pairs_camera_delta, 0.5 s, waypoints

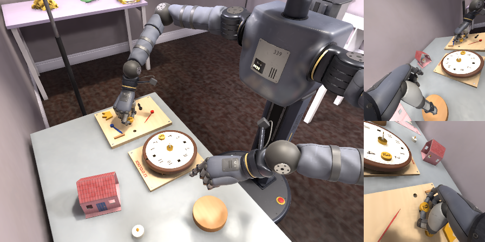R -224 1 1038, -1 73 68, -31 64 -70, 11, tips 18 28 106, 17 65 108, 7 43 68, -10 40 60, -21 40 54. L 84 156 675, -16 55 82, 98 15 9, 65, tips 15 7 124, 15 -102 125, 6 -44 74, -10 -40 66, -22 -39 59. Base. Camera 726, 1 -74 -68

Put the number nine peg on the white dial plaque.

R: position x=+93 y=+20 z=-115 rotation rx=-0.1 ry=-0.1 rz=+0.0 grip=-11 thumb thumb_x=+0 thumb_y=+6 thumb_z=-3 index index_x=+2 index_y=-9 index_z=-4 middle middle_x=+0 middle_y=+0 middle_z=-4 ring ring_x=+0 ring_y=+1 ring_z=-3 little little_x=+0 little_y=+0 little_z=-2 | L: position x=+0 y=+0 z=+0 grip=+1 thumb thumb_x=+0 thumb_y=+0 thumb_z=+0 index index_x=+0 index_y=+0 index_z=+0 middle middle_x=+0 middle_y=+0 middle_z=+0 ring ring_x=+0 ring_y=+0 ring_z=+0 little little_x=+0 little_y=+0 little_z=+0 | base forward=+0 left=+0 turn_left=+0.0
